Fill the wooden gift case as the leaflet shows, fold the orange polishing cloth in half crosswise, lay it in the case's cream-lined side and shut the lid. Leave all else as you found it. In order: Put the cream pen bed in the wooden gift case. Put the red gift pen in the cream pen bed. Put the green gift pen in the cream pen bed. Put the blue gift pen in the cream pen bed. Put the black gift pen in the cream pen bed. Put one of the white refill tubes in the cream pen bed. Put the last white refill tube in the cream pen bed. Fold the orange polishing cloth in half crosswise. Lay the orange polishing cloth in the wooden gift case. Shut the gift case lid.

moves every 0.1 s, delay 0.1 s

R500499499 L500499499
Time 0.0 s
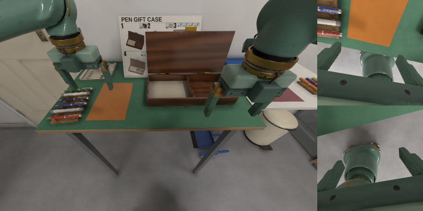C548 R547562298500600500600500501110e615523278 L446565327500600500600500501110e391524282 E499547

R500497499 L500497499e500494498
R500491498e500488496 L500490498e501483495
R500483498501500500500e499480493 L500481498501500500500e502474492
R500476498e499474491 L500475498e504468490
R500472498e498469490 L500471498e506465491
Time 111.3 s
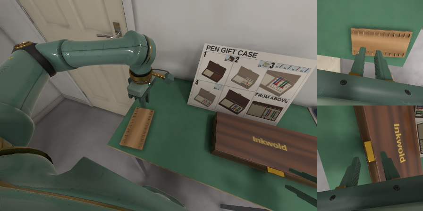C552 R603605258485582555530451582040e622514172 L488593322500600500460500408020e415546325 E523552

R505477492483500504500e492467514
R505477492484500505500
R504482493488500504500
R501491497494500502500
hold
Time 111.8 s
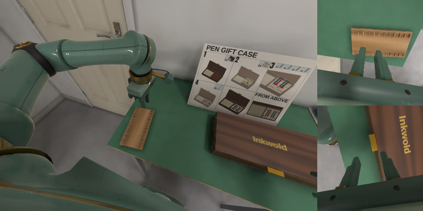C552 R605595254480592534533474591040e619503176 L488593322500600500460500408020e415546325 E523552

R500500500
hold
hold
hold
hold
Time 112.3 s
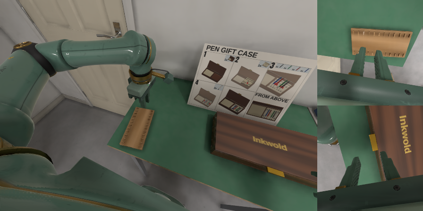C552 R605595254480592534533474591040e619504176 L488593322500600500460500408020e415546325 E523552

hold
hold
hold
hold
hold
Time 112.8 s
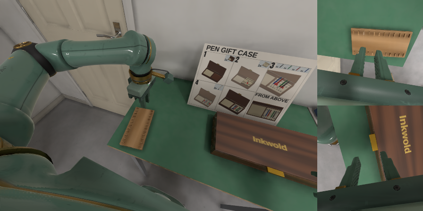C552 R605595254480592534533474591040e619504176 L488593322500600500460500408020e415546325 E523552

done
